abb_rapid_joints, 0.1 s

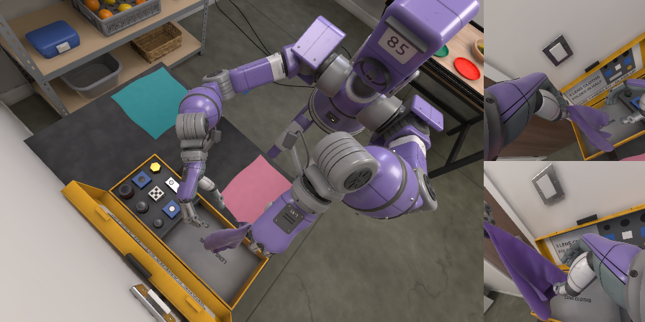R joints 89 34 -34 87 79 -57 50, 655 -70 1033, -1 86 -50, 100 2 0, 45, tips 15 16 124, 21 77 125, 4 76 125, -12 77 122. L joints 140 9 -68 57 64 -96 44, 653 27 1174, 0 0 -100, -100 -2 0, 0, tips 14 -43 124, 22 -49 125, 5 -50 125, -13 -47 122. Torso joints 349. Base. Camera 801 -24 1663, -44 -13 -89, -64 74 21
T_ROB_R: MoveAbsJ [89.4,34.5,-34.5,86.8,78.8,-56.7,50.2], vmax, fine, tool0;
T_ROB_R: g_MoveTo 45.1;
T_ROB_R: Set_thumb [14.9,16.5,124.1];
T_ROB_R: Set_index [21.1,76.9,125.3];
T_ROB_R: Set_middle [4.1,76.2,124.7];
T_ROB_R: Set_ring [-12.2,77.0,121.6];
T_ROB_L: MoveAbsJ [140.4,9.3,-67.8,57.0,63.6,-95.6,43.5], vmax, fine, tool0;
T_ROB_L: g_MoveTo 0.0;
T_ROB_L: Set_thumb [13.5,-43.4,124.2];
T_ROB_L: Set_index [22.0,-49.3,125.4];
T_ROB_L: Set_middle [4.8,-50.0,124.7];
T_ROB_L: Set_ring [-12.9,-47.1,121.6];
Set_torso [348.6];
Set_base [0.0,0.0,0.0];

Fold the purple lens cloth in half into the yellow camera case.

T_ROB_R: MoveAbsJ [90.1,35.6,-33.4,86.2,80.7,-58.1,48.8], vmax, fine, tool0;
T_ROB_R: g_MoveTo 45.4;
T_ROB_R: Set_thumb [14.9,16.6,124.1];
T_ROB_R: Set_middle [4.3,76.9,125.1];
T_ROB_R: Set_ring [-12.1,77.1,121.6];
T_ROB_L: Set_thumb [18.8,-75.2,107.5];
T_ROB_L: Set_index [18.3,-28.7,115.8];
T_ROB_L: Set_middle [4.9,-41.4,120.5];
T_ROB_L: Set_ring [-12.9,-47.8,121.6];
Set_base [-0.1,-0.2,0.0];
